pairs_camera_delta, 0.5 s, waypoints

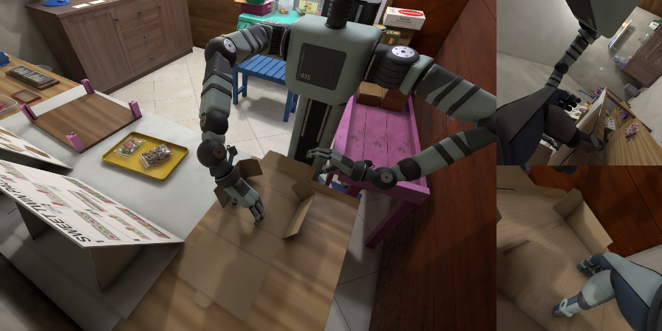R -3 124 663, -2 70 71, 85 39 -36, 72, tips 14 -5 105, 17 79 106, 4 81 105, -10 82 102. L 227 -10 783, -71 18 68, 55 74 38, 72, tips 12 3 104, 17 -82 105, 3 -82 105, -10 -83 102. Base. Camera 1380, 3 -69 -73

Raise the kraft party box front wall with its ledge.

R: position x=-1 y=+3 z=+4 rotation rx=+0.1 ry=+0.1 rz=-0.1 grip=-1 thumb thumb_x=-2 thumb_y=+3 thumb_z=+0 index index_x=+0 index_y=+3 index_z=+0 middle middle_x=+0 middle_y=+1 middle_z=+1 ring ring_x=+0 ring_y=+0 ring_z=+0 | L: position x=-30 y=-14 z=-13 rotation rx=+1.0 ry=-1.5 rz=+0.9 thumb thumb_x=+0 thumb_y=+0 thumb_z=+0 index index_x=+0 index_y=+1 index_z=+0 middle middle_x=+0 middle_y=+0 middle_z=+0 ring ring_x=+0 ring_y=+0 ring_z=+0 | base forward=+0 left=+0 turn_left=+0.0
